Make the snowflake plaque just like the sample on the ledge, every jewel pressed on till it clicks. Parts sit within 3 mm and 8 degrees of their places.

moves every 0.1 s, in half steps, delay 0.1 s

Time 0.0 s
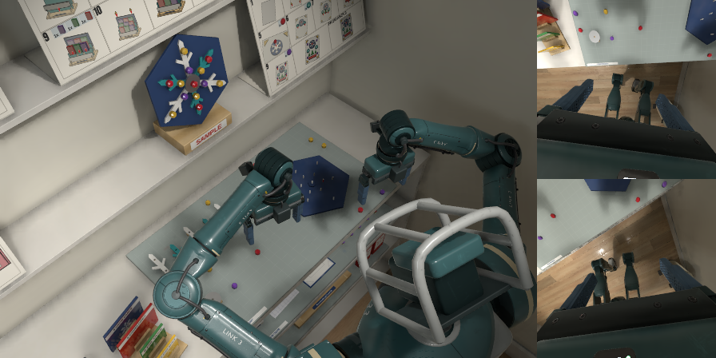C550 R563767461501600499587500549110e630745472 L497761430500600500587500550110e452733377

hold
R500494500 L500494500
R500480500e500482500 L500480500e500482500
R500464500e500464500 L500464500e500464500
R500452500e500454500 L500452500e500454500
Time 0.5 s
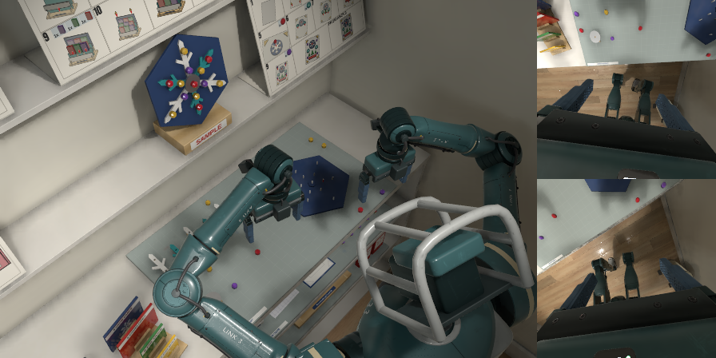C550 R563764461501600499587500549110e629743471 L497757430500600500587500550110e453732377

R500450500e497454499 L500450500e503454501
R500456500e497458499 L500456500e503458501
R500464500e500464500 L500464500e500464500
R500476500e503468501 L500476500e497468499
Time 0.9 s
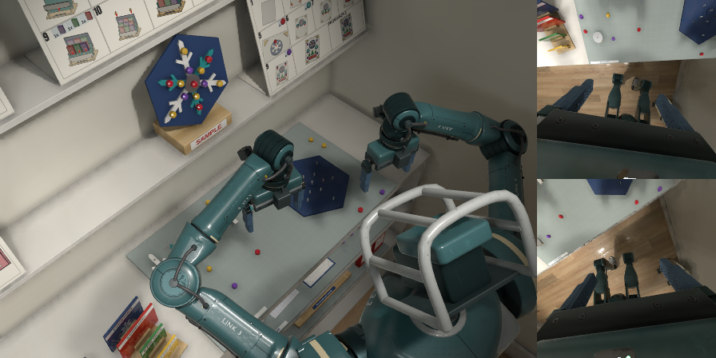C550 R563754461501600499587500549110e629734471 L497747430500600500587500550110e453722377

R500490500 L500490500
hold
hold
hold
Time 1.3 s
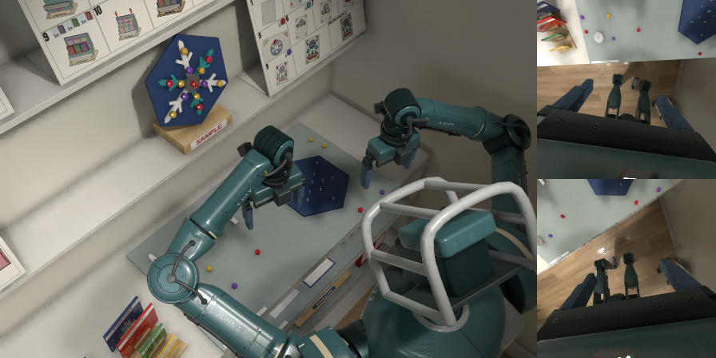C550 R563752461501600499587500549110e630730471 L497746430500600500587500550110e452718377

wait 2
R498500497498502501500
R496502493495504503500
R492506486490508506500
R489508481484512509500e513504499
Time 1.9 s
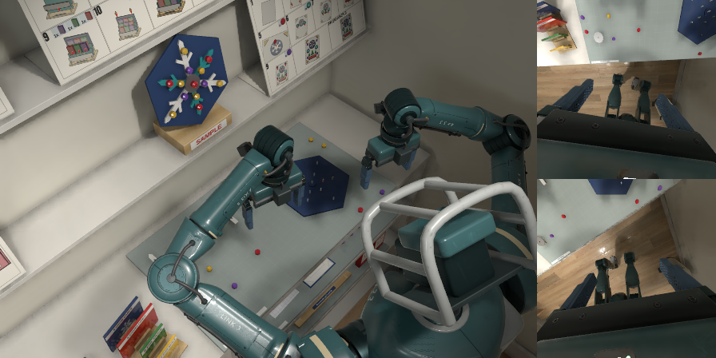C550 R563752461500600499588501548110e630730472 L497745430500600500587500550110e452718377

R483510475479516512500e517502497
R480508470476520514500e520508498
R479506464470524515500e520514498
R473502458462528515500e526512496
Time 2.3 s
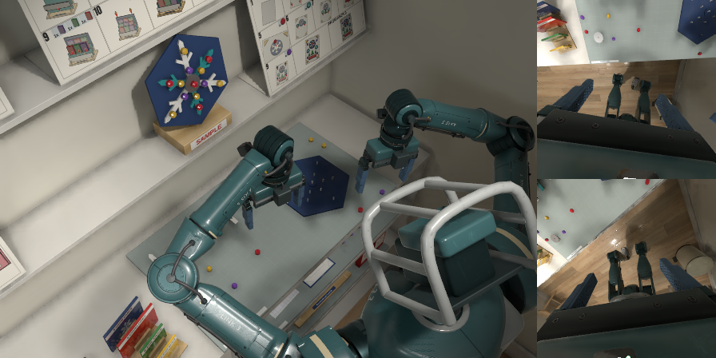C550 R559754455491598484592514536110e632731471 L497745430500600500587500550110e452718377

R471498454456534516500e526510494
R468488454451540515500e531514493
R466478455444544515500e533518492
R461468458435550512500e530518492
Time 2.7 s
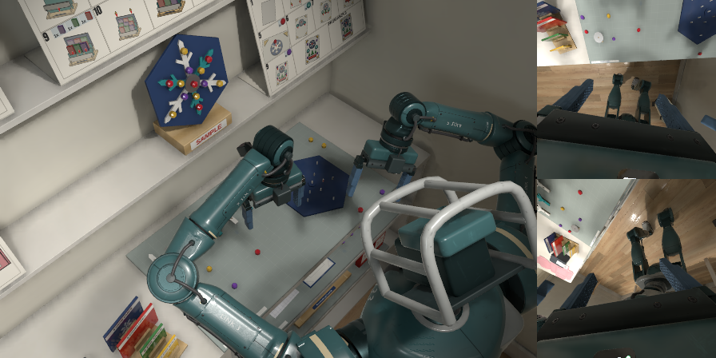C550 R554754447475590463595530510110e638734470 L496745430500600500587500550110e452718377

R459458466429554509500e533518490
R460446479422556506500e539516487
R460438496416558503500e536518486
R461432516409560500500e539520484
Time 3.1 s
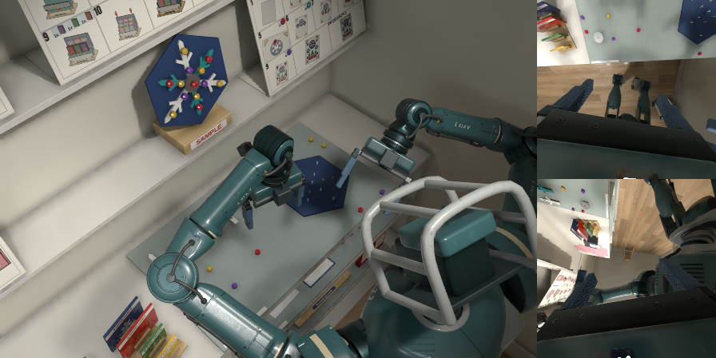C550 R546746439451563440587529459110e645737468 L497745430500600500587500550110e452718377

R462432538401562498500e540518481
R468434563396564496500e541514478
R477442590388564494500e544518476
R488458614383562494500e540516474
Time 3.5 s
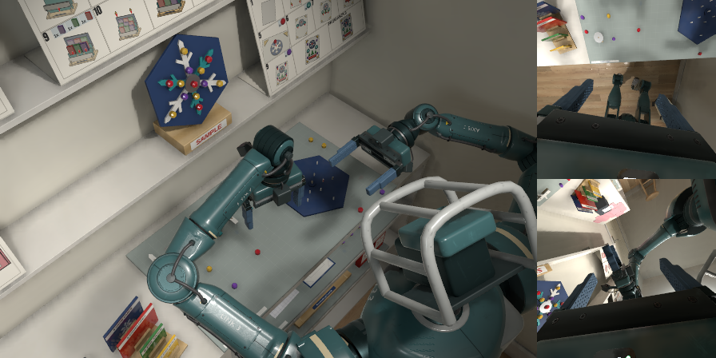C550 R537732444422520440557482420110e653740464 L497745430500600500587500550110e452718377

R501478632381562495500
R516502646380562496500
R535530654379562499500
R552558652378562502500
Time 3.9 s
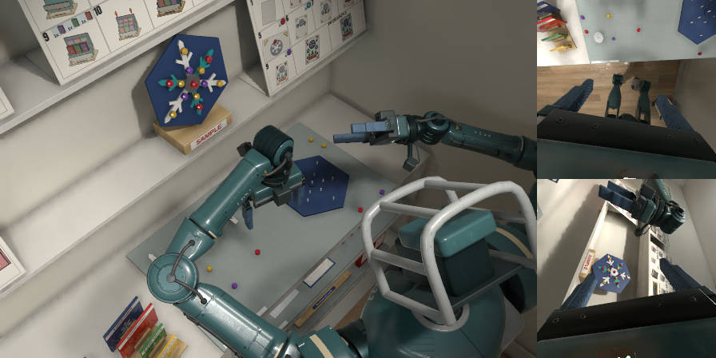C550 R536725473402487488517412457110e662743459 L496745430500600500587500550110e452718377

R569582645381564503500
R586608630382566504500
R602626607388568508500
R612640580393570507500
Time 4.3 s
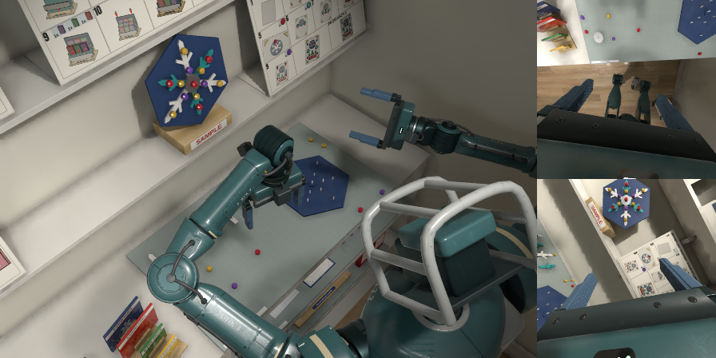C550 R548739501407497536514405527110e670745452 L497745430500600500587500550110e452718377

R620644555397570507500
R619640525406570506500
R614632505415570506500
R602614489424566505500
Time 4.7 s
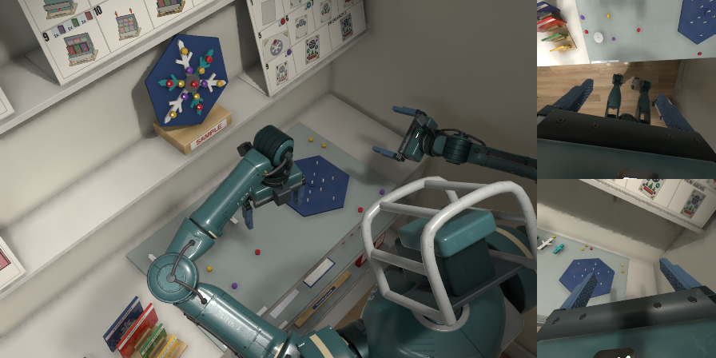C550 R575772516439541568551456574110e676746445 L497745430500600500587500550110e452718377

R591596477430564504500
R580582467438560501500
R572568460446556499500
R564558455452552498500
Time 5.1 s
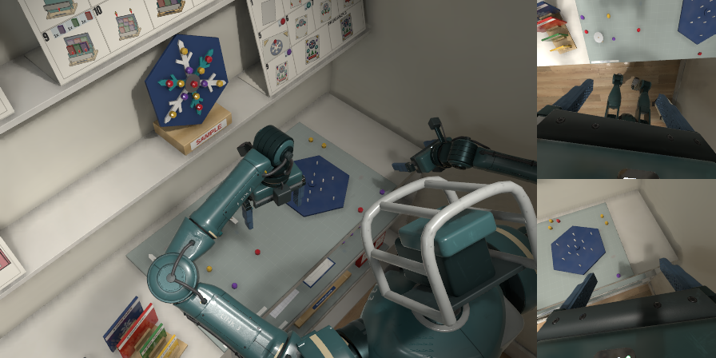C550 R596794512469574559584492554110e678746442 L497745430500600500587500550110e452718377

R556548453459546497500
R548538456465540495500
R540528458471534494500
R533522462475528494500
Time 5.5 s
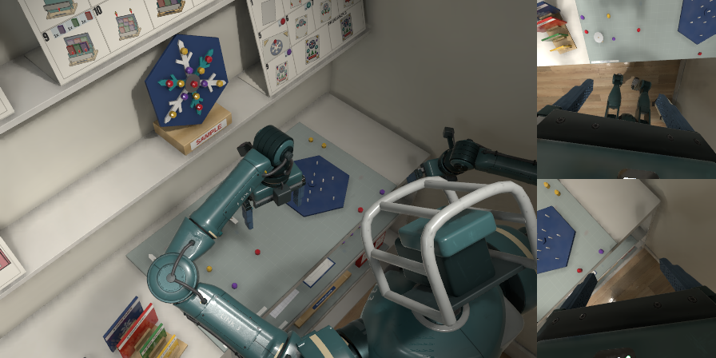C550 R607804503487590542597502525110e679746441 L497745430500600500587500550110e452718377

R526516469481520495500
R517510478486514496500
R511506487492510498500
R504504495495504499500
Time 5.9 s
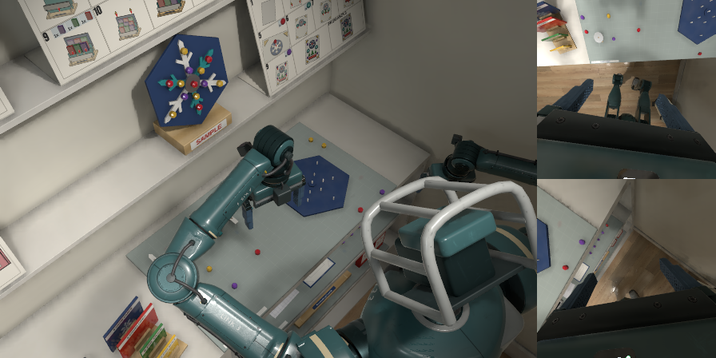C550 R614808495498596528600501505110e679746441 L497745430500600500587500550110e452718377

hold
hold
hold
B500500501
B501500508
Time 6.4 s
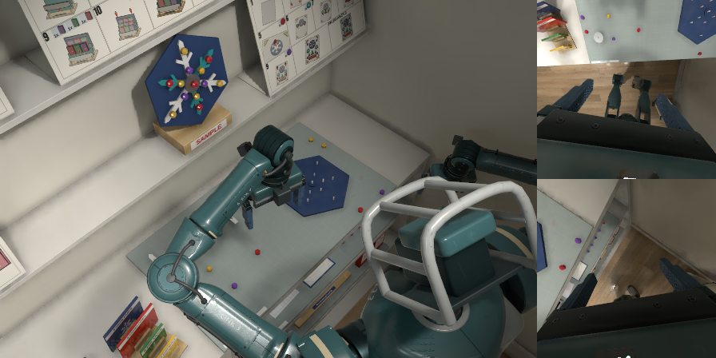C550 R615809494499597525600500503110e679746441 L497745430500600500587500550110e452718377

B502501518
B503501530
B503502541
B504502552
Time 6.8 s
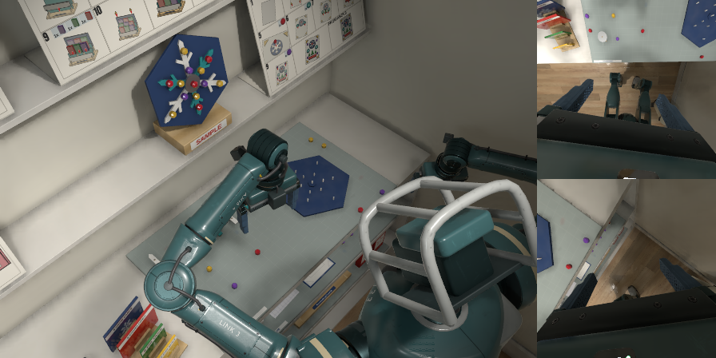C550 R608809497498597525600500508110e674746447 L493745427500600500584500554110e451718371

B505502560
B506502567
B507503572
B507503577
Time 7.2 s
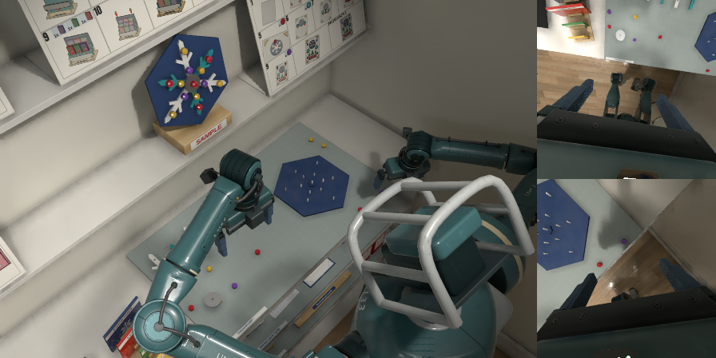C550 R581809502494597525597500525110e655746465 L480745414500600500573500568110e449718351

B507503579
B507504579
B507504577
B506503573
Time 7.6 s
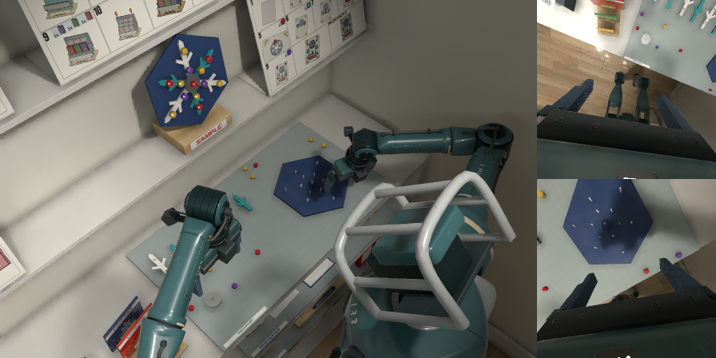C550 R544809502488597522588500547110e625746483 L467745392500600500555500583110e451718325

B506502569
B505502562
B505502554
B504502544
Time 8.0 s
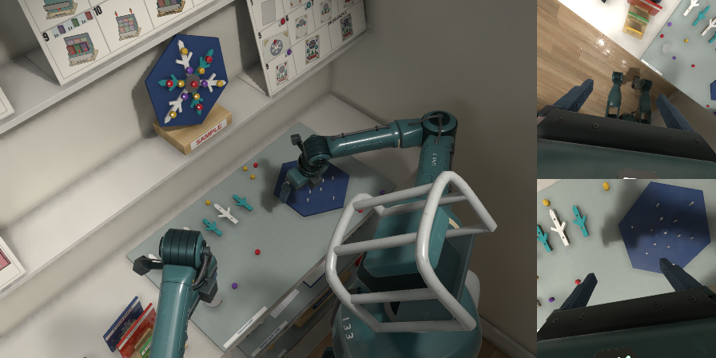C550 R512809495484597519577500564110e596746493 L459745372500600500537500593110e458718302

B503502535
B502501523
B501500511
hold
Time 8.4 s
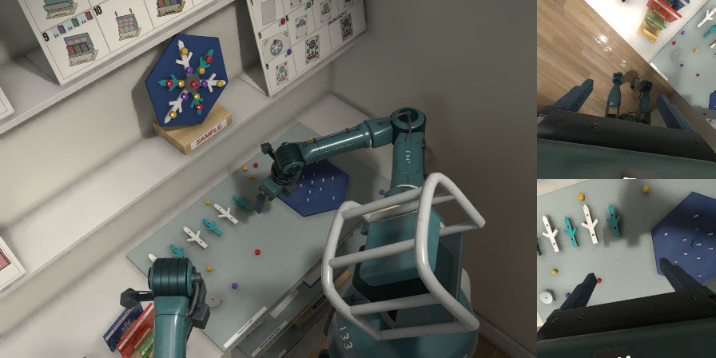C550 R497809489482597518569500572110e580746495 L457745360500600500527500596110e463718291

hold
hold
hold
hold
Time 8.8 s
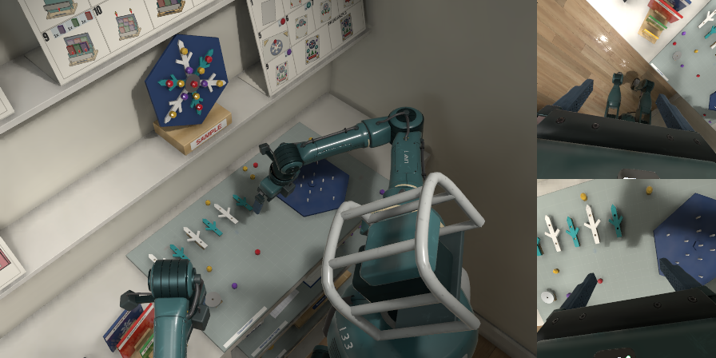C550 R496809489481597518569500572110e579746496 L457745360500600500526500596110e463718291

R498512501500500500460
R497528502500500500460
R489554509500500500460
R481574516500500500460
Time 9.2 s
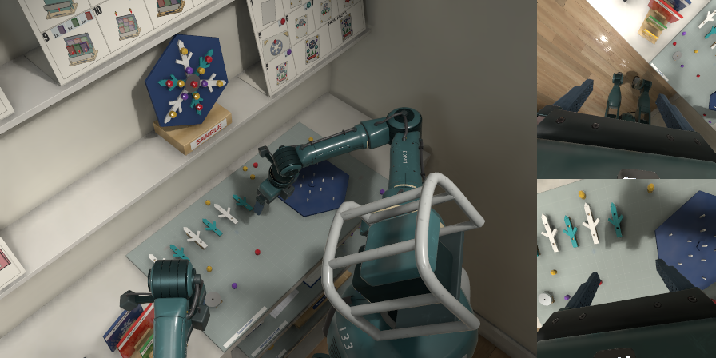C550 R496813489481597518569500572093e578746496 L457745360500600500526500596110e463718291

R473574521500500500460
R466558525500500500460
R463534528501500502460
R462512529
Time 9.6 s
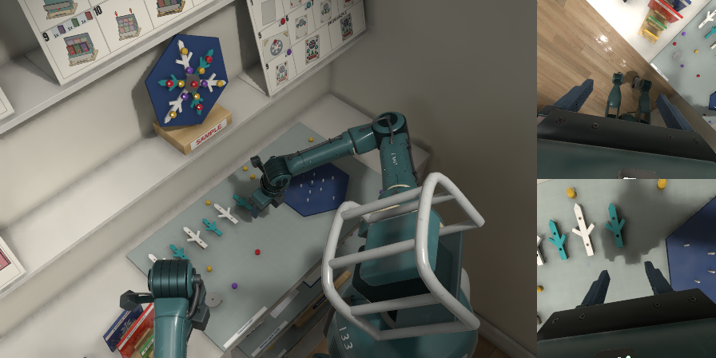C550 R489827493482597517569500572057e571751496 L457745360500600500526500596110e463718291

R462500529
R461500528500502500500
R467508526
R474514520
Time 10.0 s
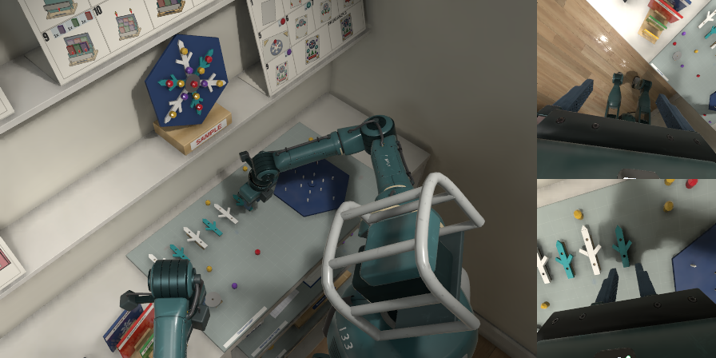C550 R481828500482597518570500572031e564753496 L457745360500600500526500596110e463718291

R485516511
R493516504
R498512501
hold
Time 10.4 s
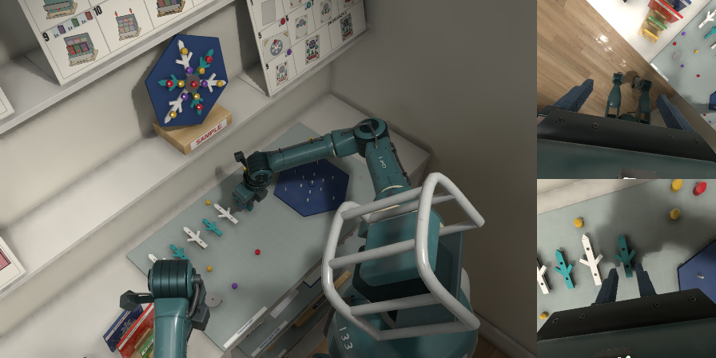C550 R478831502482597518570500572031e560755496 L457745360500600500526500596110e463718291

R500502500
hold
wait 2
R501504502
R503508501500500500493
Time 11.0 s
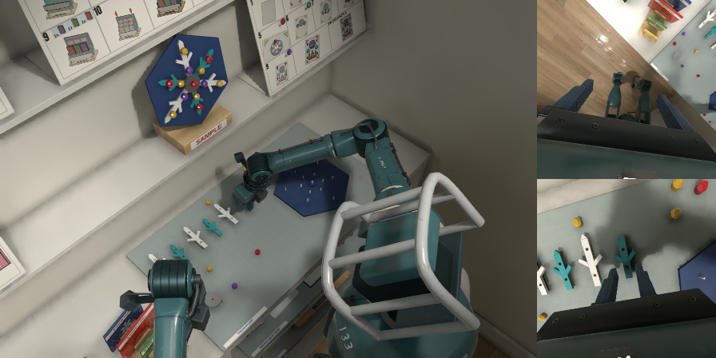C550 R478832502481597518570500572031e560756496 L457745360500600500526500596110e463718291

R503512501
R502514499
R500512500
R500508500
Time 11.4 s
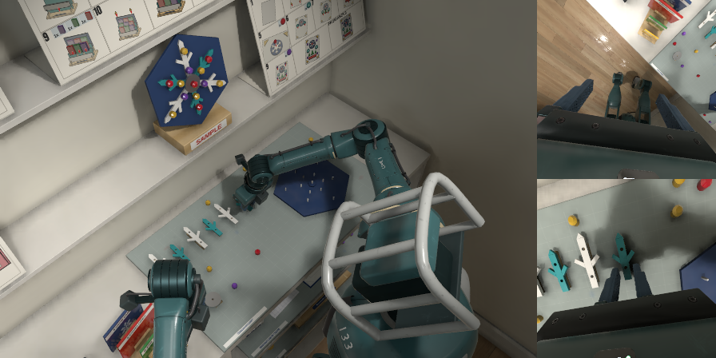C550 R479835502482597518570500572024e560756496 L457745360500600500526500596110e463718291

hold
hold
R500500500500500500476
hold
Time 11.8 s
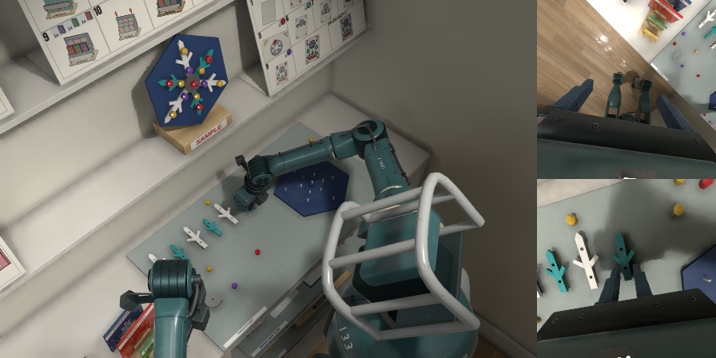C550 R479836502482597518570500572024e560757496 L457745360500600500526500596110e463718291

hold
hold
hold
hold
R500486500
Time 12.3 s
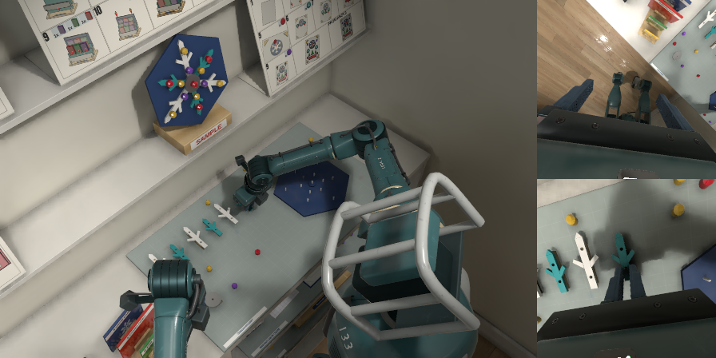C550 R479836502482597518570500572012e560757496 L457745360500600500526500596110e463718291

R501470502
R510462506
R524466514
R553478531
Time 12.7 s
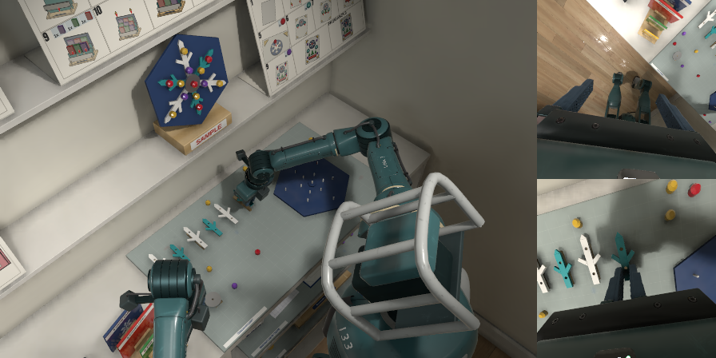C550 R480830503481597518570500572012e562755496 L457745360500600500526500596110e463718291

R579490548
R597498559
R604502562
R603502560
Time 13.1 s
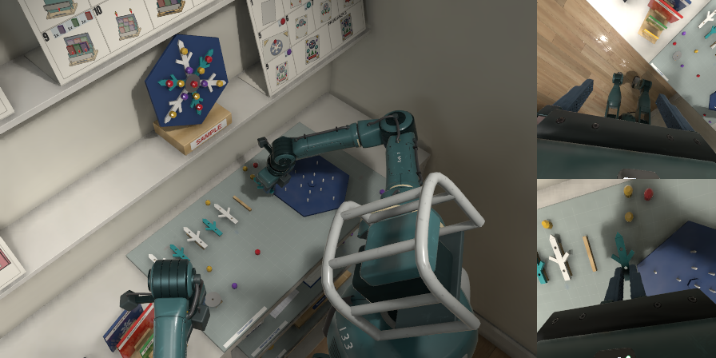C550 R497827513481597518570500572012e576749496 L457745360500600500526500596110e463718291

R596500557
R586500552
R569502543e543484486
R549506529502500499500
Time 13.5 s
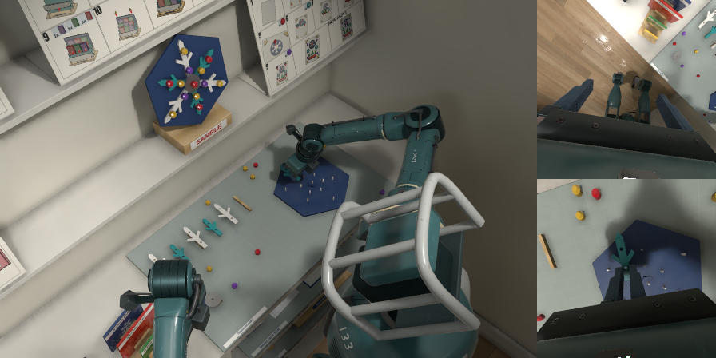C550 R517827525481597518570500572012e590742493 L457745360500600500526500596110e463718291

R529506518
R514508508
R505508504
R500506500
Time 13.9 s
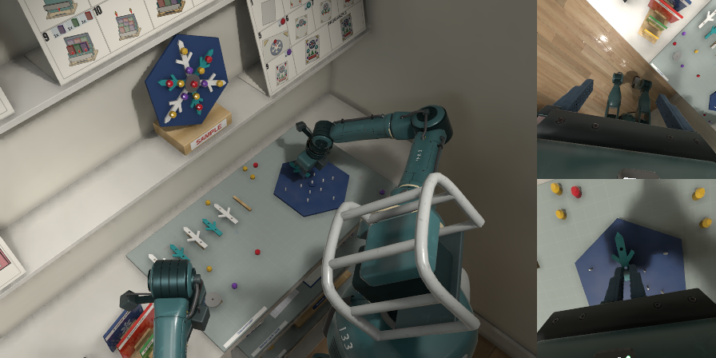C550 R523829529482597518570500572012e594741491 L457745360500600500526500596110e463718291

R500504500
hold
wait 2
R500502500
R502506499
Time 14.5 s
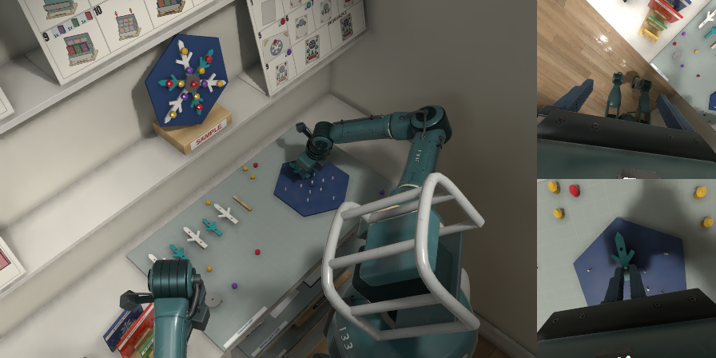C550 R523830529482597518570500572012e593741491 L457745360500600500526500596110e463718291

R502510499
R500510500
R500510500
R500512500
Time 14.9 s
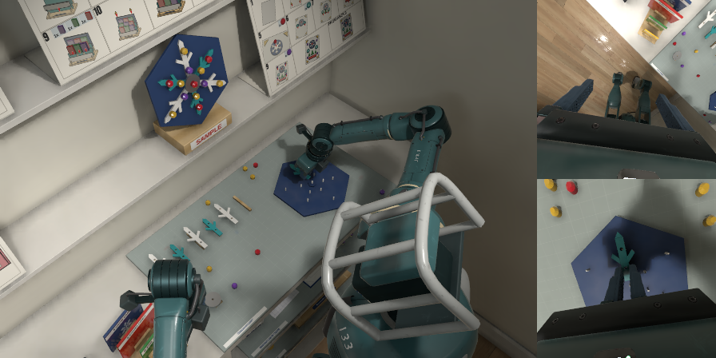C550 R523831529482597518570500572012e593741492 L457745360500600500526500596110e463718291

R500512500
R500512500
R500510500
R500510500
